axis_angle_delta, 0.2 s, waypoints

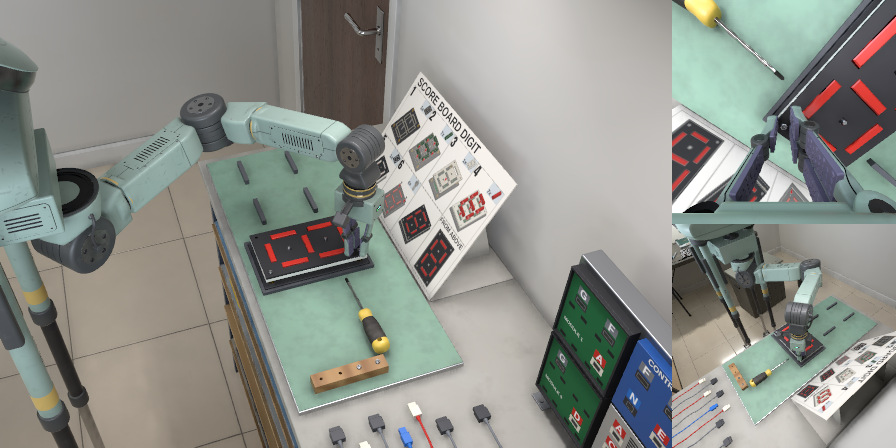R 754 -77 67, 0 0 -100, -64 77 0, 15. Base. Camera 333 -1082 1115, 26 69 -67, 94 -34 0

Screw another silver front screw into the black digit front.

position: 0.2 -0.2 0.0; rotation: 0.00 0.00 1.00 24.0
base: 0.0 0.0 0.0
